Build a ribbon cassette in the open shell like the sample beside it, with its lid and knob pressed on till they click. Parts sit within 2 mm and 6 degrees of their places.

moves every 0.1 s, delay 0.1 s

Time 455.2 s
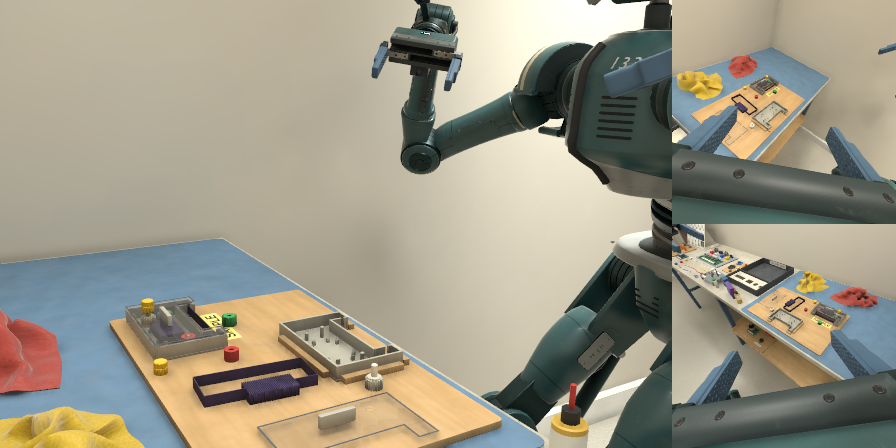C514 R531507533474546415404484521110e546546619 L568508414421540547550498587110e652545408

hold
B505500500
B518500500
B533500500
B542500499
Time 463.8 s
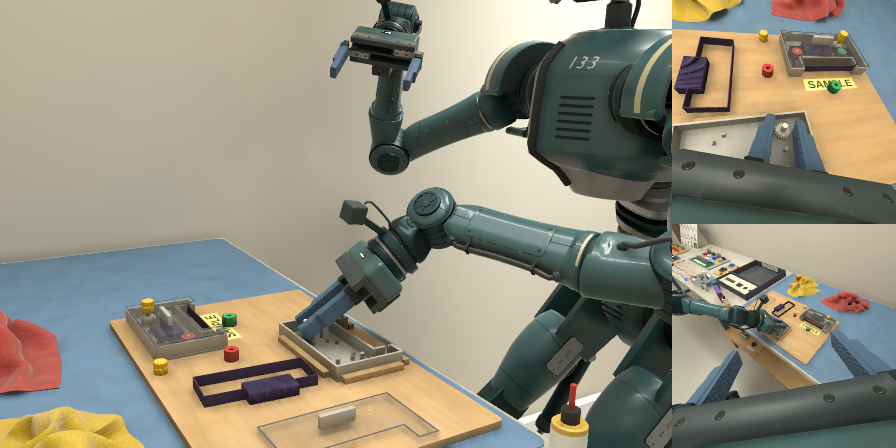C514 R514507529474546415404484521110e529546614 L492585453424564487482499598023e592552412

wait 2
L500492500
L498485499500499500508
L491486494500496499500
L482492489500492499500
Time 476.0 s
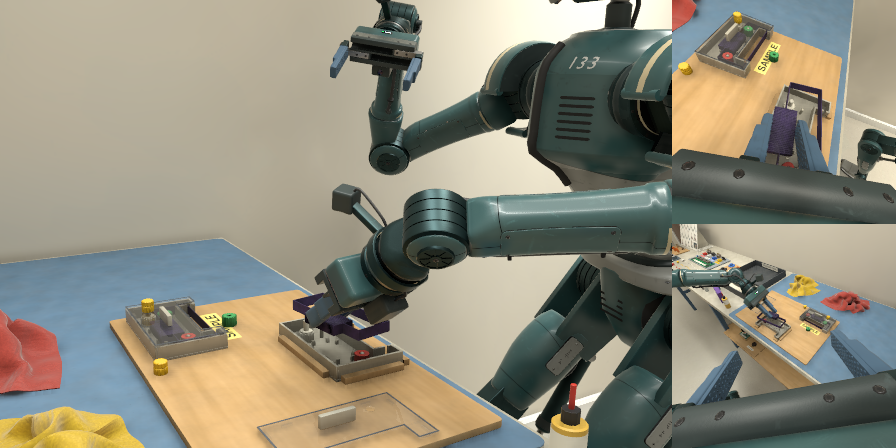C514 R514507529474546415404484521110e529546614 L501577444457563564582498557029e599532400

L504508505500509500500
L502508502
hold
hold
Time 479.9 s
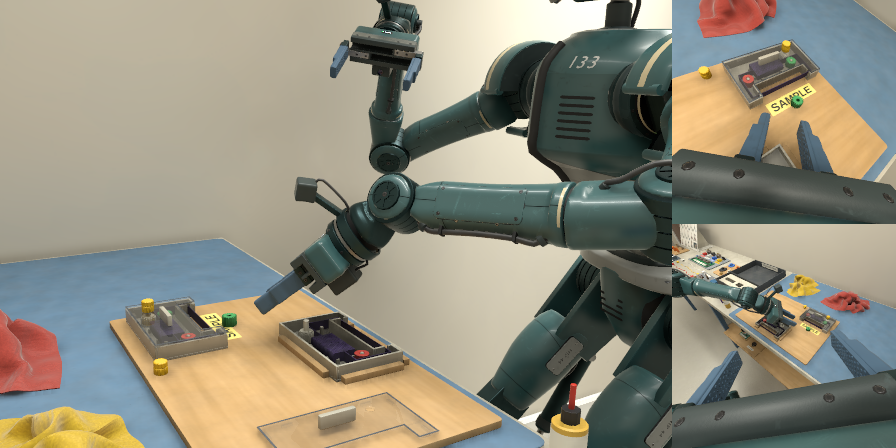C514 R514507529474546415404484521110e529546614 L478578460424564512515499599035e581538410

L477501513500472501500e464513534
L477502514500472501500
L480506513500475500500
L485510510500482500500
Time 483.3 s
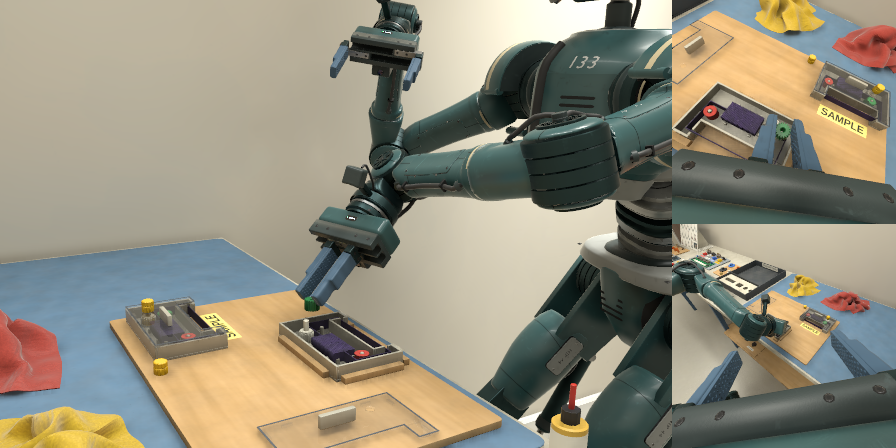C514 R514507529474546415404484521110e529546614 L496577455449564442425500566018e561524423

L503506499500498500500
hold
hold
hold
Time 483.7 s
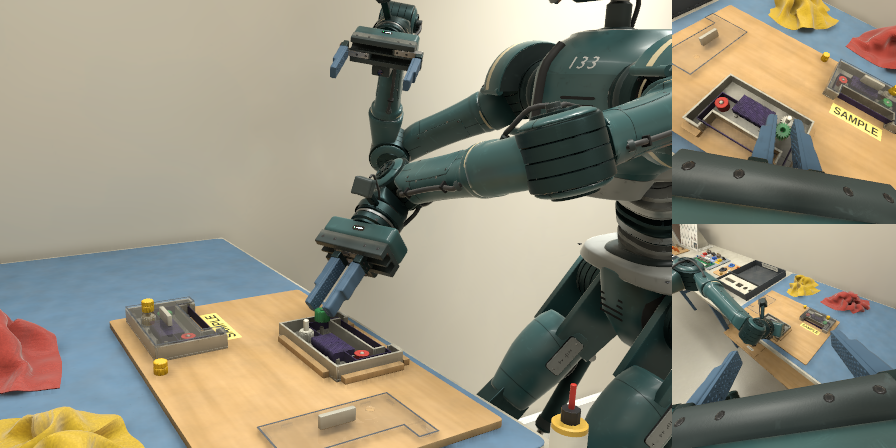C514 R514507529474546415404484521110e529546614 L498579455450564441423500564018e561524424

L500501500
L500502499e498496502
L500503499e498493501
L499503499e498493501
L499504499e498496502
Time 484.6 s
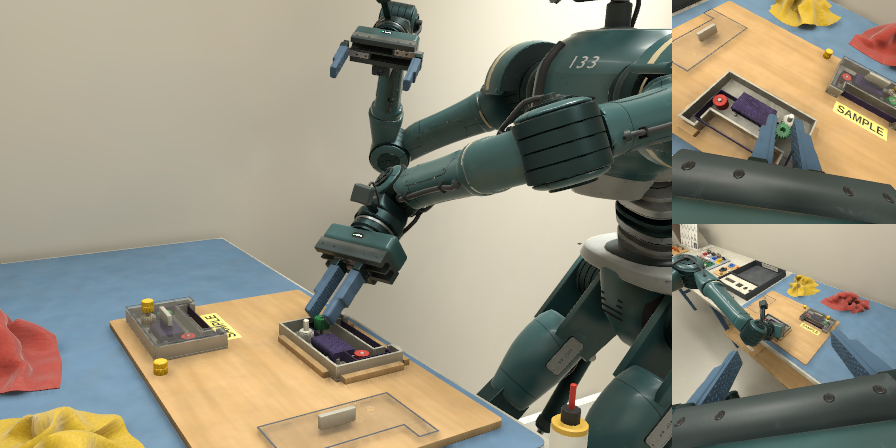C514 R514507529474546415404484521110e529546614 L498582455450563441424500564018e560522424

L500506500
L500505501
L500505501
L500504500500500500510
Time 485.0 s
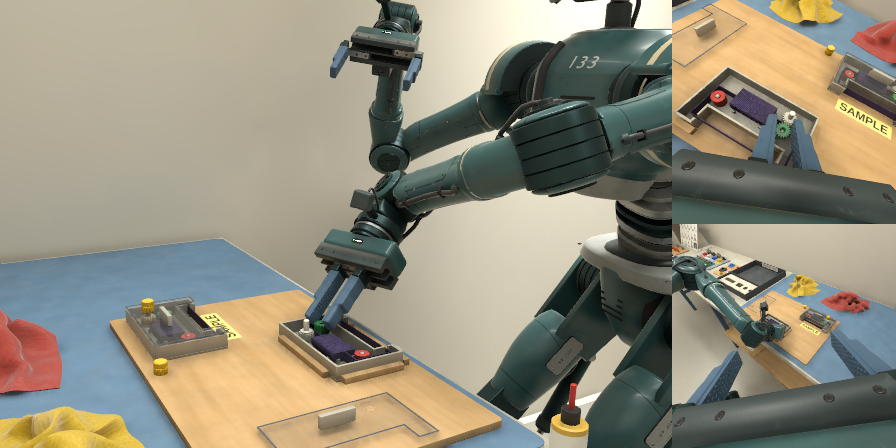C514 R514507529474546415404484521110e529546614 L498584455451564441423500564018e559523425

L500502500500500500503
hold
hold
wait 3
L500492500
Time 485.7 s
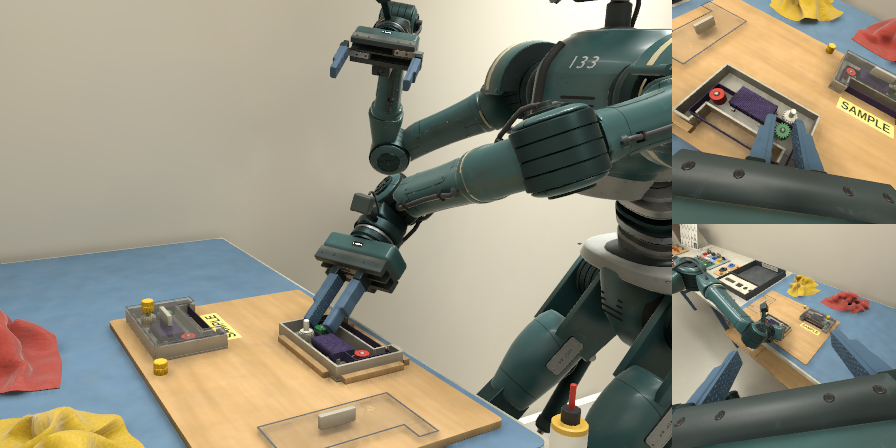C514 R514507529474546415404484521110e529546614 L498585455451564441423500564021e559523425

L500484498500501500500
L500480488500503500500
L501482474500505499500
L502488460501507499500
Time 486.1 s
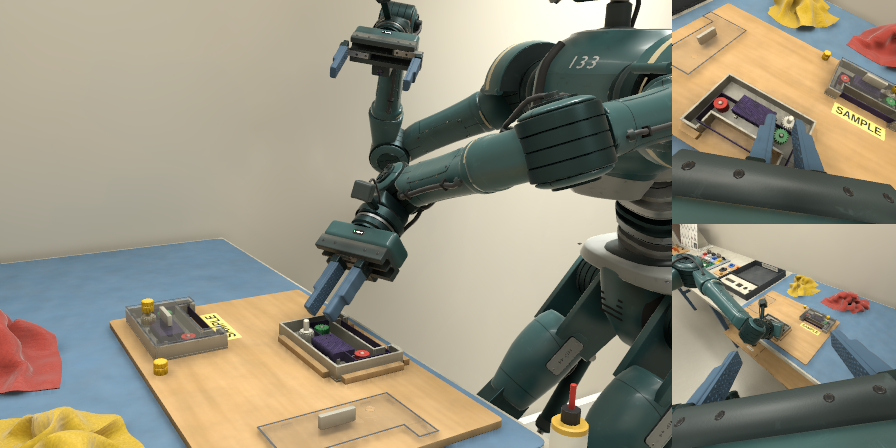C514 R514507529474546415404484521110e529546614 L498578451449564442425500567021e564519419

L503494450501509499500
L504498446501510499500e545488463
L504500445501510499500e548489467
L503500446501510499500e548493472
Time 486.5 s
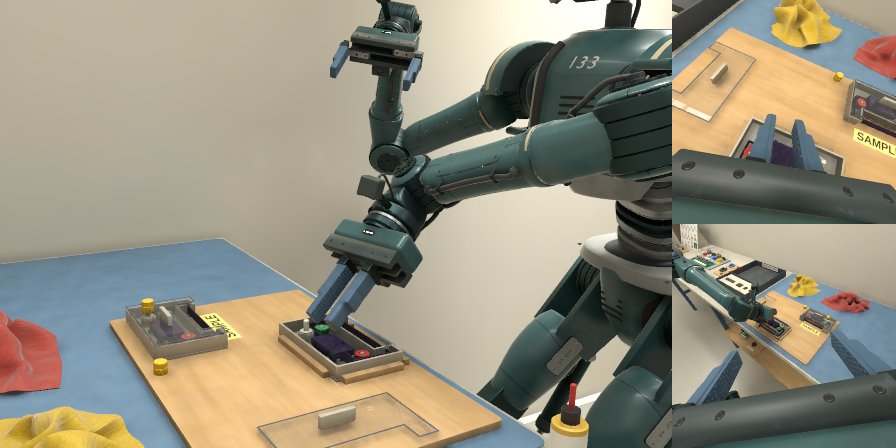C514 R514507529474546415404484521110e529546614 L499576431443566450435501576021e582514404

L503500445501509499500e547496477
L503503447501509499500e541498483
L503506451500509499500e534498488
L503512463500507499500
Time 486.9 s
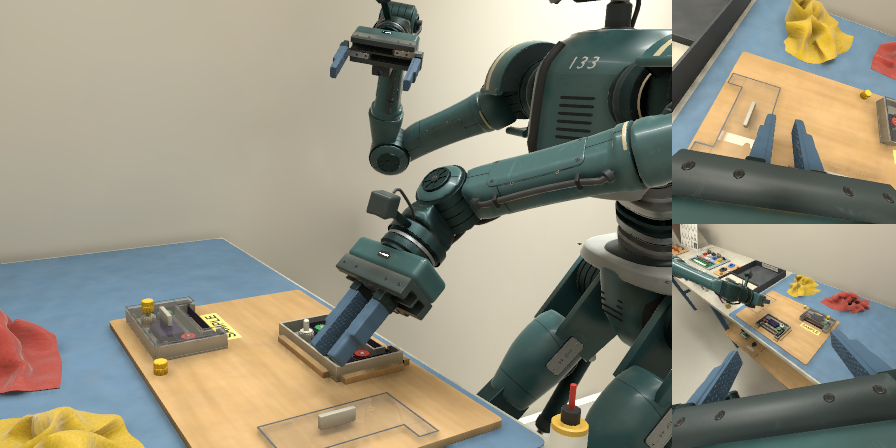C514 R514507529474546415404484521110e529546614 L501577408438567460446500584021e600513397

L502515478500504500500
L501512491500502500500
L500504497
hold
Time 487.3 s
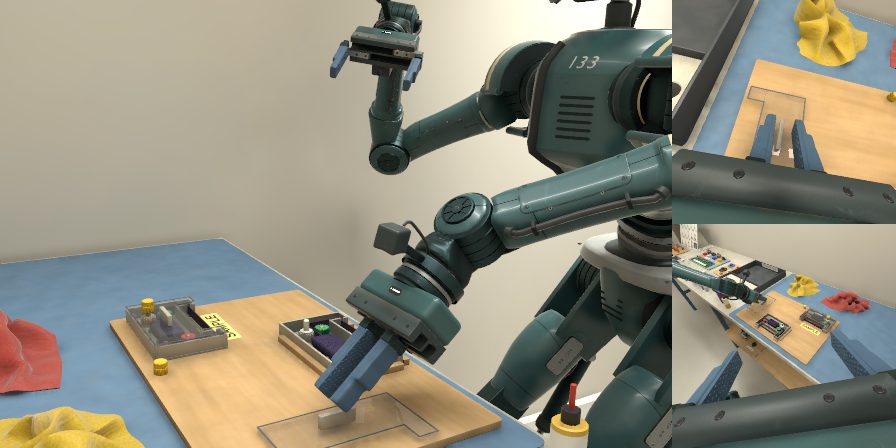C514 R514507529474546415404484521110e529546614 L502582400436567463451500587021e603514397

hold
L501507501
L501513501
L501513501
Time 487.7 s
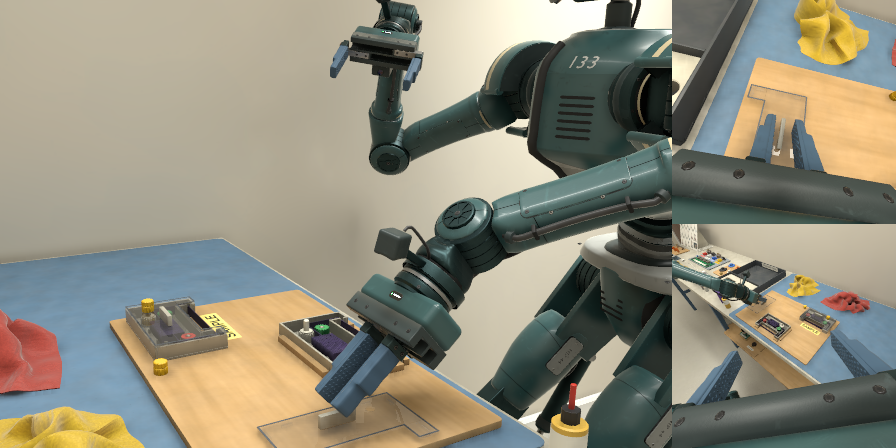C514 R514507529474546415404484521110e529546614 L502584400436568463450501587021e602515397

L500508500500500500478
hold
hold
hold
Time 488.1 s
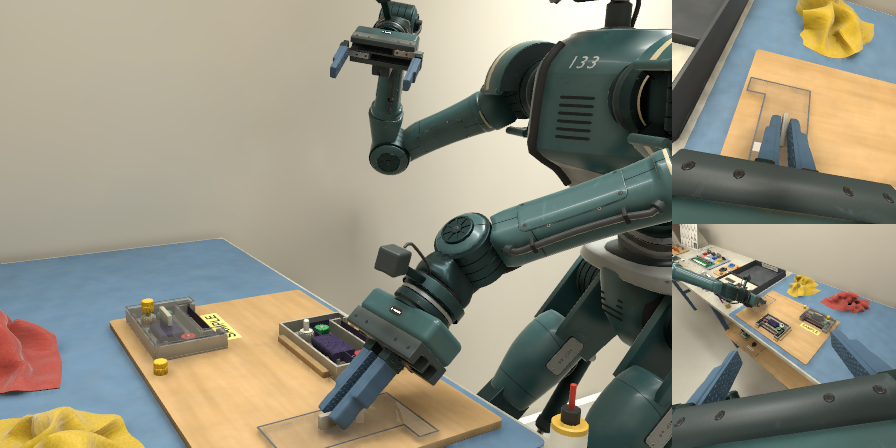C514 R514507529474546415404484521110e529546614 L502586400436568463450500587005e602516397

hold
hold
L500498500
L500488500
L500477501501499500500
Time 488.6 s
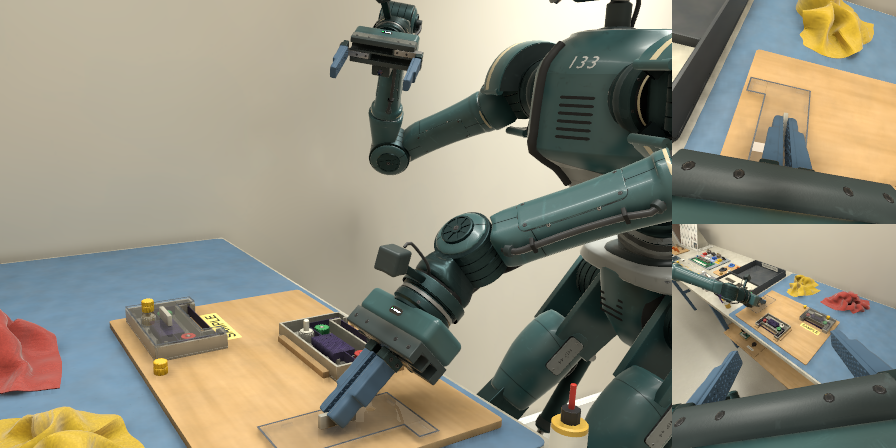C514 R514507529474546415404484521110e529546614 L502586400436568463451501587005e602515397

L500471506501493500500
L500471512500487500500e487490503
L499478519500481499500e473491509
L499486523500476500500e461495514
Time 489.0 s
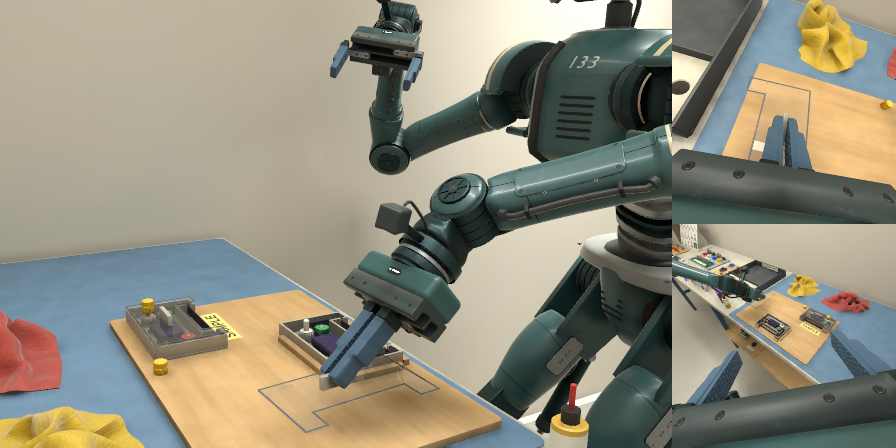C514 R514507529474546415404484521110e529546615 L502574403441568456440500580005e598512398

L500495525500473500500e453499520
L500497525500473500500
L501498525500473499500
L501500525500473499500
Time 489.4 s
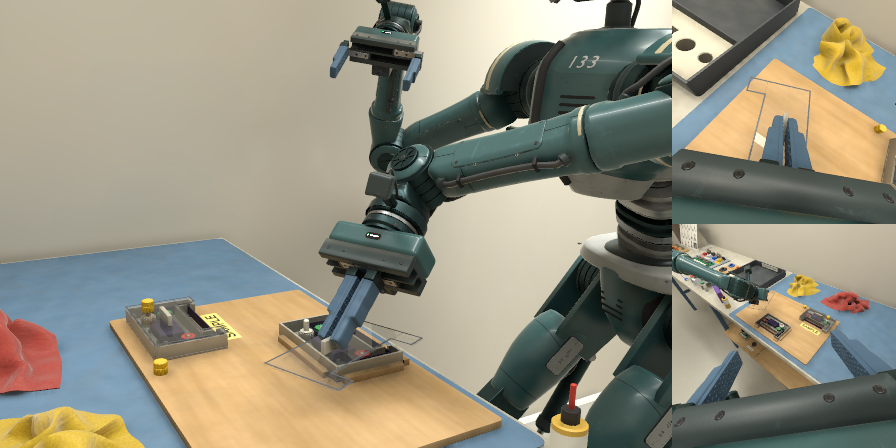C514 R514507529474546415404484521110e529546614 L502572414462568437414500552005e579512407

L501501526499473500500
L501500526499473500500
L502500526500473500500e465501536
L502500526500473500500e467492538
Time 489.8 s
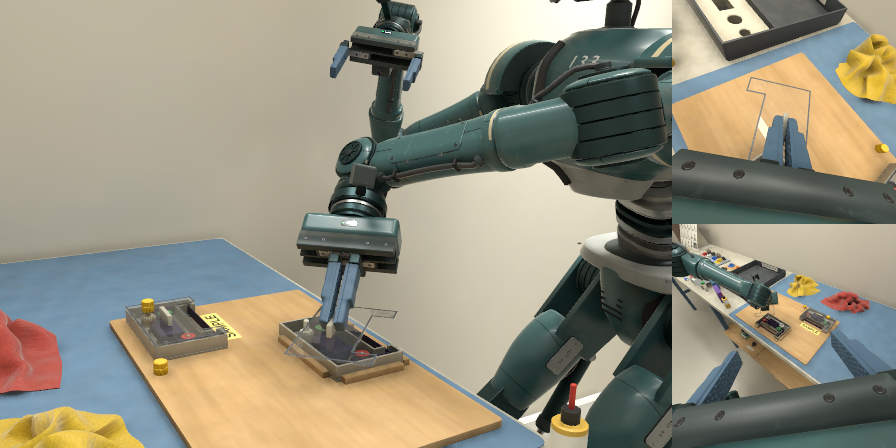C514 R514507529474546415404484521110e529546614 L502572425490567427401501515005e563514420

L501500526500473500500e470492540
Re499500500 L501501526500473500500e474495541
L501504526500473500500e477498540
L501506526500475500500e480500540
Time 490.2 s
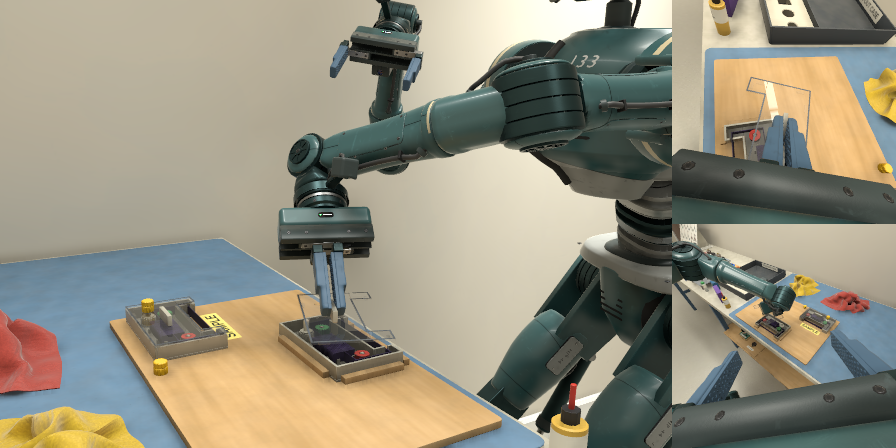C514 R514507529474546415404484521110e529546615 L503572435519567428403501475005e551512437

L501509521501480500500e486501533
L500510514500487500500e491503525
L500507506500493500500
L500503502
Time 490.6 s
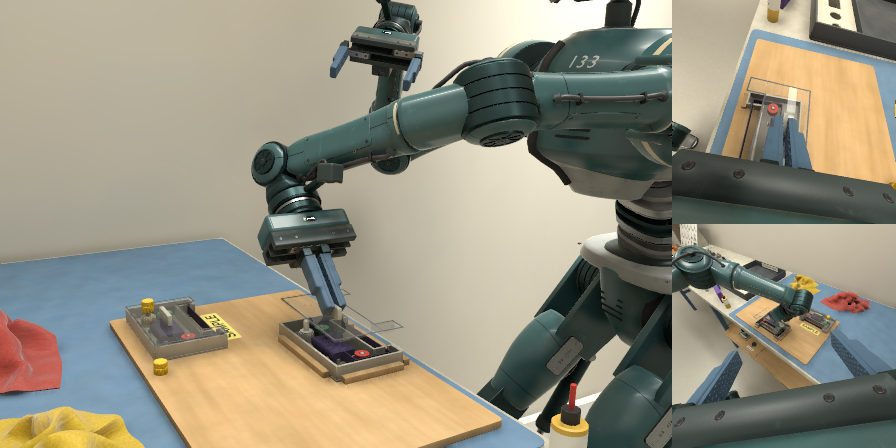C514 R514507529474546415404484521110e529546615 L503576443537566435413501451005e546513448

hold
hold
hold
L500502499
L500504499
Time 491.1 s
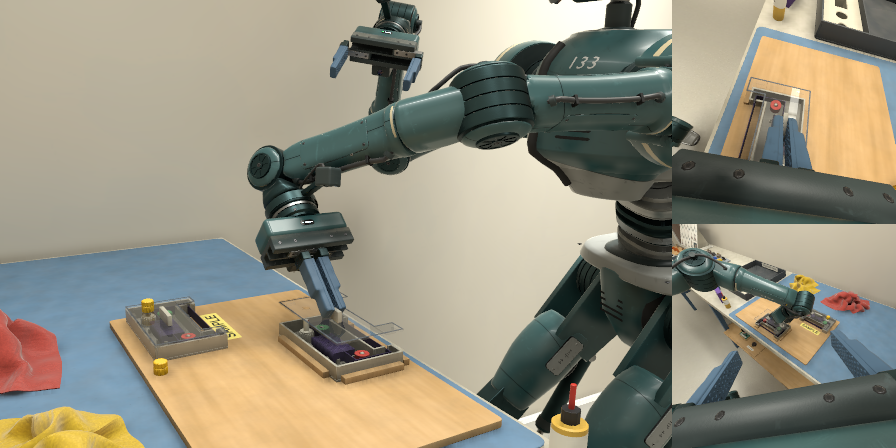C514 R514507529474546415404484521110e529546615 L503576443538567436413501450005e546513448

L500506499
L500506499
L500506499
L500505500
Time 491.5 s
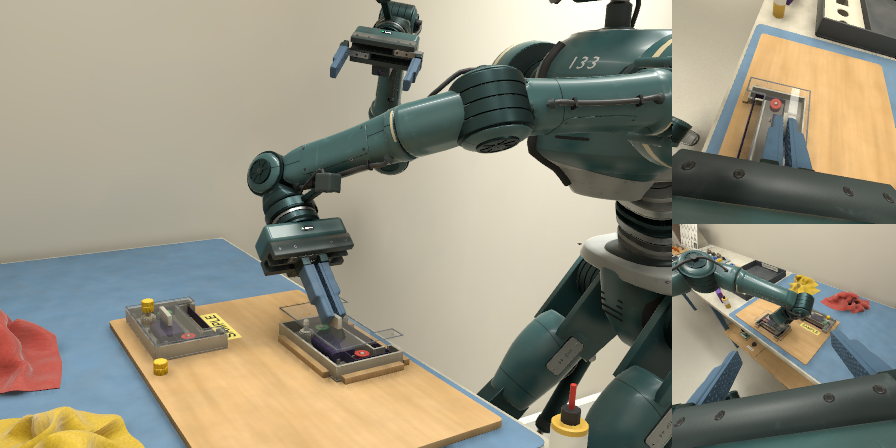C514 R514507529474546415404484521110e529546614 L503578443538567436413501450005e546515448

L500505500
L500505500
L500506500
L500506500
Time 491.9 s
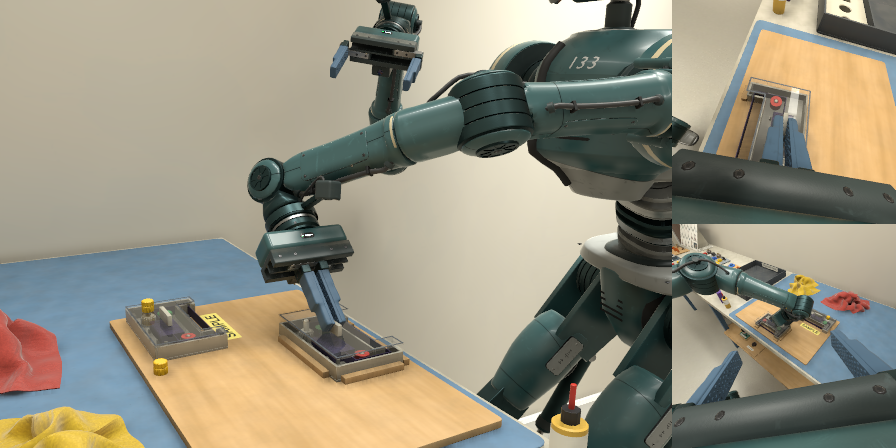C514 R514507529474546415404484521110e529546614 L503581443538567436413501450005e546516449

L500506500
L500506500
L500507500
L500509500
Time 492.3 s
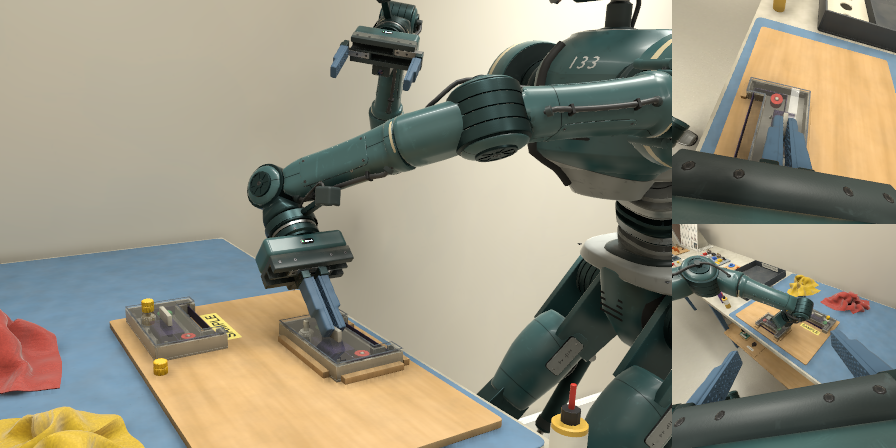C514 R515507529474546415404484521110e529546614 L503582443538566435413501450005e546517449

L500512500
L501514500
L500516499
L500518500
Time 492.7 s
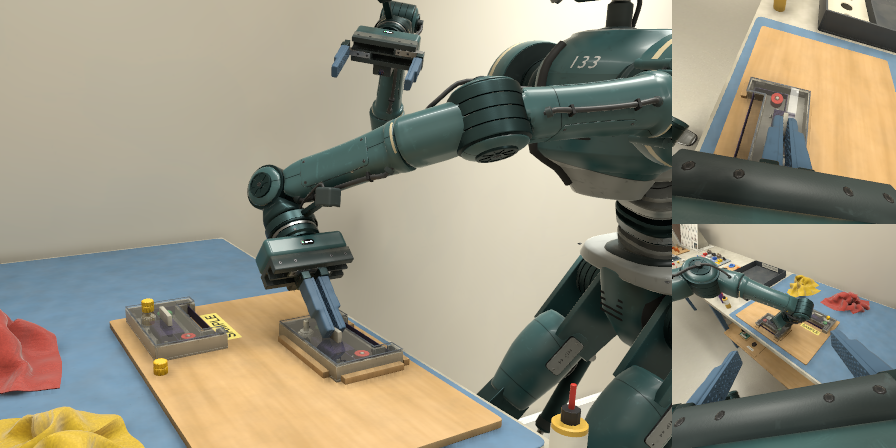C514 R515507529474546415404484521110e529546615 L503582443538566435413501450005e546518450

L499502499500500500500
L500502499501501500500
hold
L500502500501500501500
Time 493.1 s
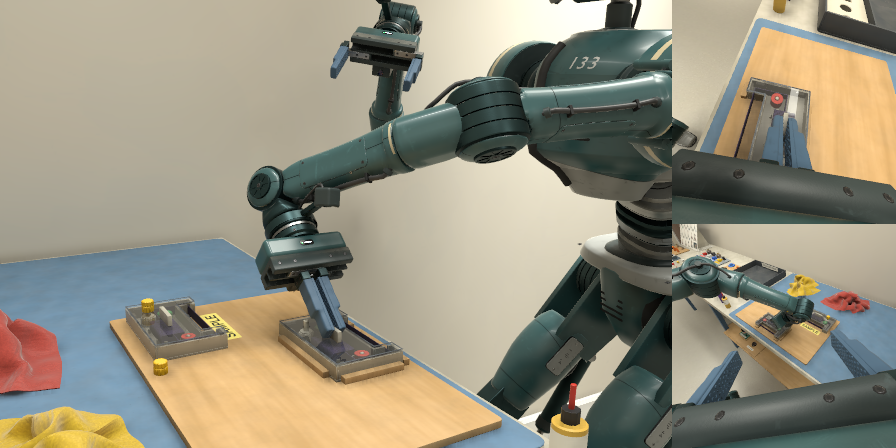C514 R514507529474546415404484521110e529546615 L503582443538565435413501450005e546518450

hold
hold
L500500500500500500500
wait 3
L500500500500500500511
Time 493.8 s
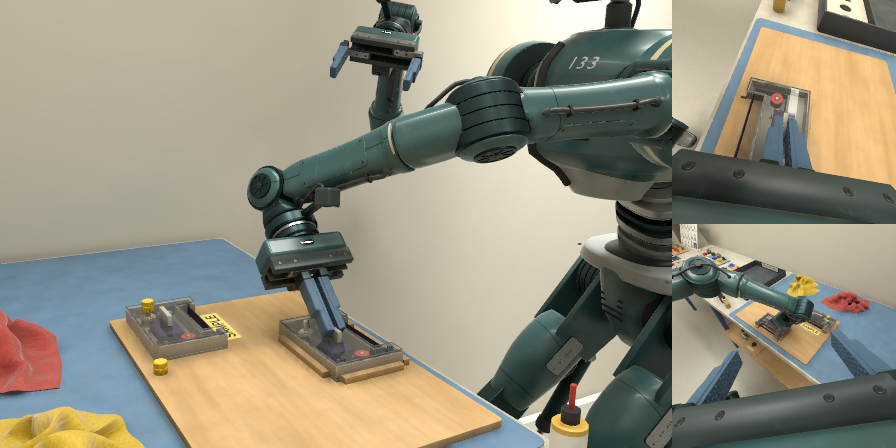C514 R514507529474546415404484521110e529546614 L503582443538565435413501450005e546518450

hold
hold
hold
hold
L500494500501500501500
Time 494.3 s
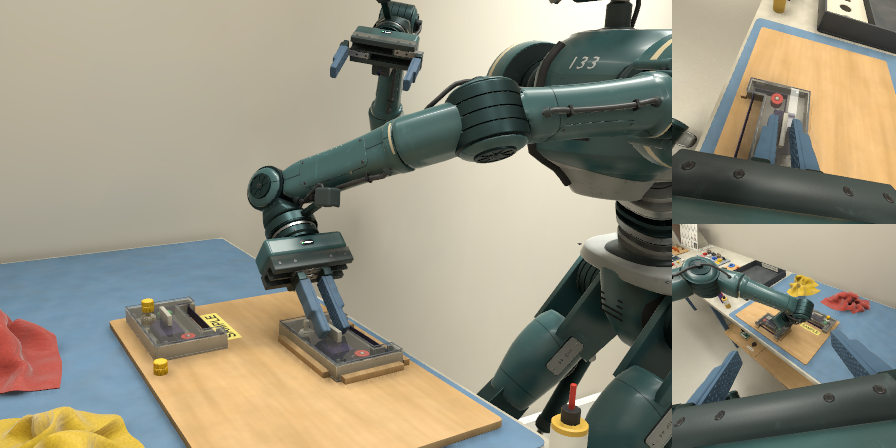C514 R514507529474546415404484521110e529546614 L503582443538565435413501450016e546518450

L500486499501501501513
L494486497501506501500
L485493496501514500500
L476497494500521500500
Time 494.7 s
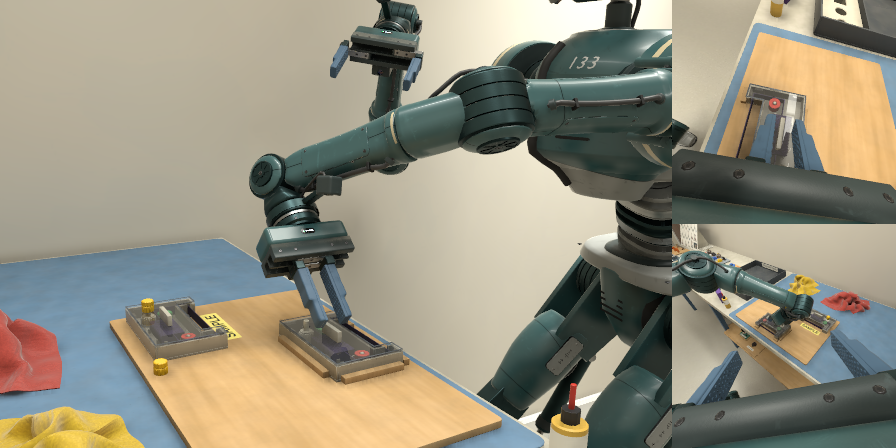C514 R514507529474546415404484521110e529546614 L501578442533567433410500456029e546514448

L471499492500526500500
L468499491500528501500
L468500491500529501500
L468500492500529500500
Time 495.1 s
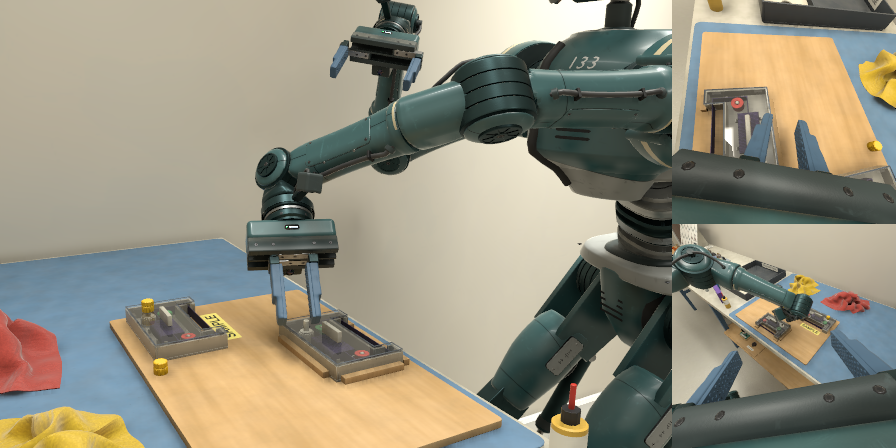C514 R514507529474546415404484521110e529546614 L489577439507567426400500491029e547510445

L468499492500529500500
L468500492500528501500
L468500492500528501500
L468500492500529501500
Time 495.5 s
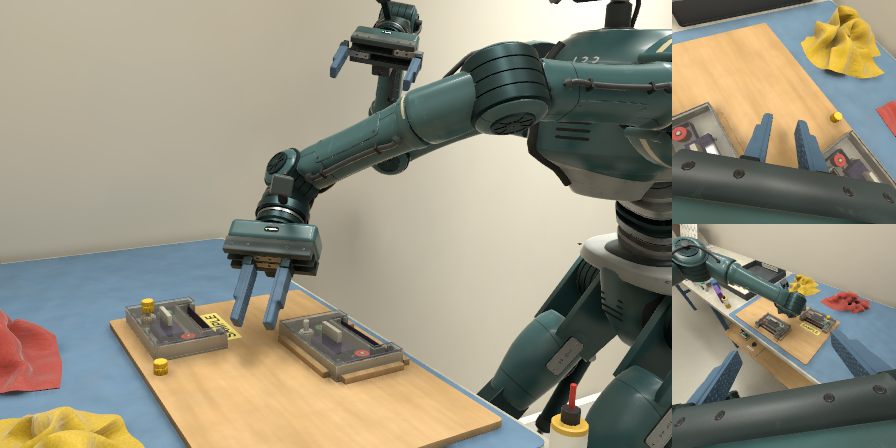C514 R514507529474546415404484521110e529546615 L476577435476567430405500532029e549508440

L468499492500529501500
L468500492500528500500
L469500493500528500500
L471502493500527501500
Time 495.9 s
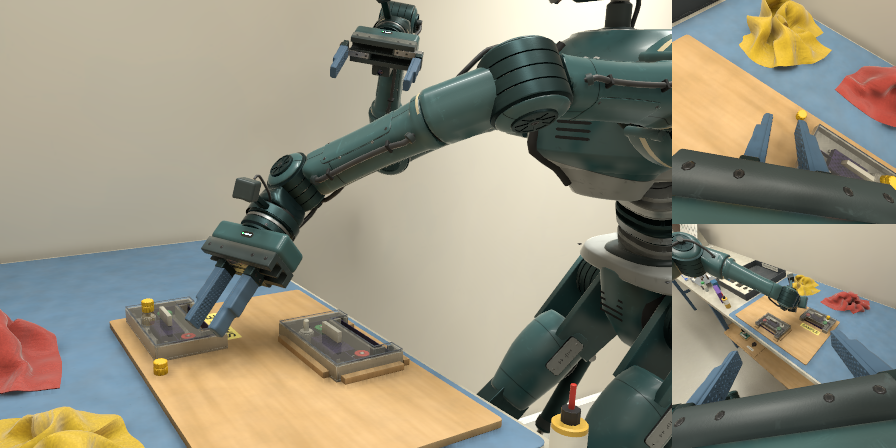C514 R514507529474546415404484521110e529546615 L462577431450567446427500568029e553508433

L474504494501524501500e505504491
L482509496501516500500
L491513498500508500500
L497512500e500512499
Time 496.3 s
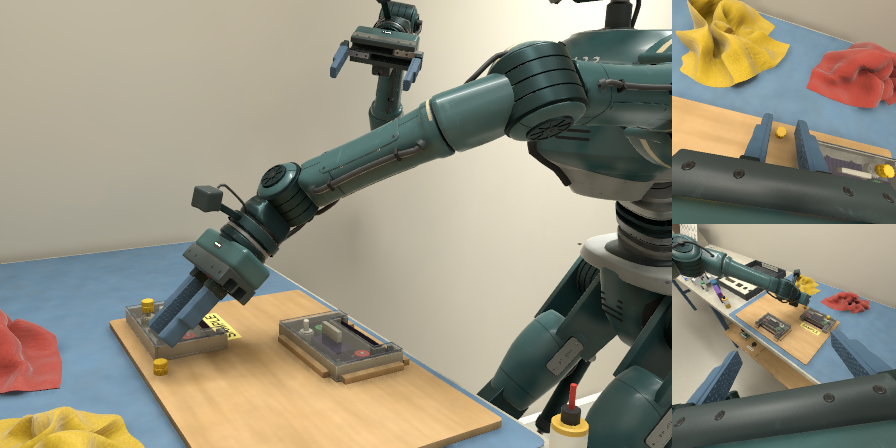C514 R514507529474546415404484521110e529546614 L453580429436568463449499586029e554511431

L500506500
hold
hold
L499506500500500499500
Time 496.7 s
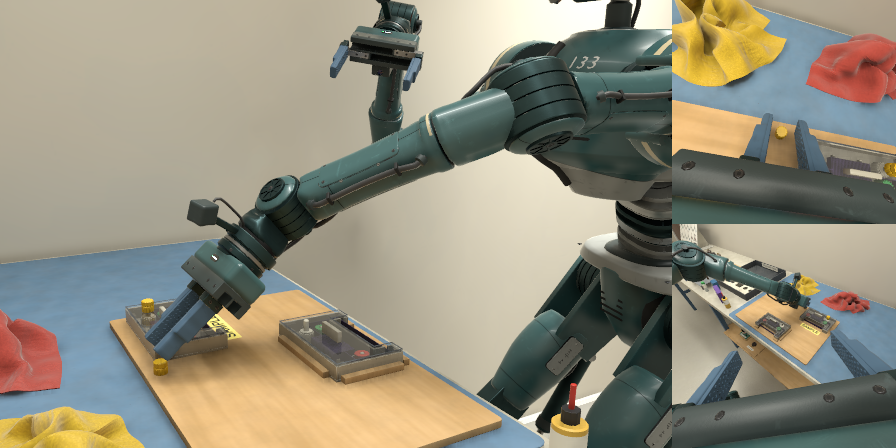C514 R514507529474546415404484521110e529546614 L453582429436567464450499587029e554512431

L498512500
L499512501500500499500
L499507500
hold
